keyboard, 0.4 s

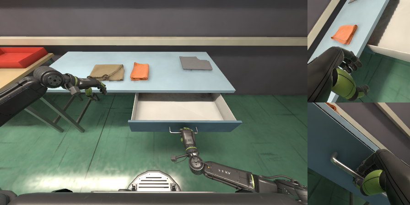R 183 644 300, -1 78 62, -1 -62 78, 0, tips 15 41 123, 20 50 124, 3 46 123, -13 49 122, -29 56 110. L -302 405 404, -1 100 8, -57 7 -82, 44, tips 15 -17 124, 21 -76 125, 4 -76 125, -13 -77 122, -28 -79 109. Base. Head 0 49. Camera 1377, 0 75 66, 100 0 0

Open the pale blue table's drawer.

R> s11
